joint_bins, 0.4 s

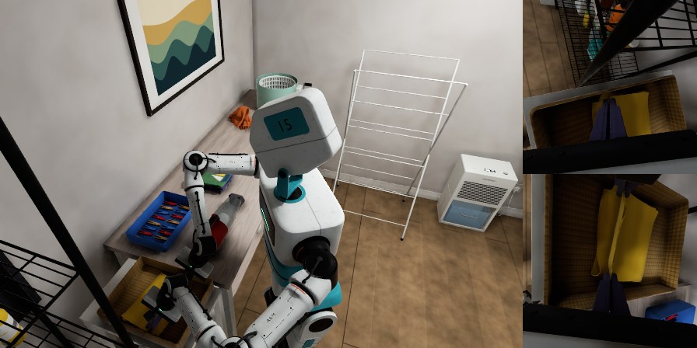R joints 104 5 -120 105 72 -72 50, 465 -28 46, 42 -14 -89, 72 -55 43, 3. L joints 81 34 -94 98 56 -68 -52, 577 115 47, 47 -7 -88, 72 -55 43, 3. Torso joints 401. Base. Camera 321 696 1111, -17 -76 -62, -97 23 0

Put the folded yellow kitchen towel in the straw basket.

127 127 128 127 127 128 128 2 128 128 128 128 128 128 128 0 128 128 128 128
